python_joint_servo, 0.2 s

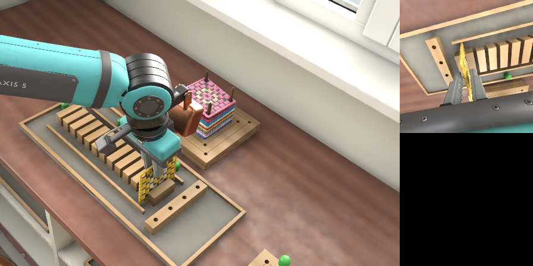R joints 41 -10 116 5 66 -34, 459 -323 901, 15 -2 -99, 16 99 0, 16. Camera -34 -667 1593, 64 33 -70, 55 -83 11
arm.servo_j([0.719, -0.173, 2.028, 0.093, 1.155, -0.591])
arm.gripper.move(0.016)

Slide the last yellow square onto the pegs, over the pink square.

arm.servo_j([0.720, -0.172, 2.028, 0.093, 1.156, -0.592])
arm.gripper.move(0.000)
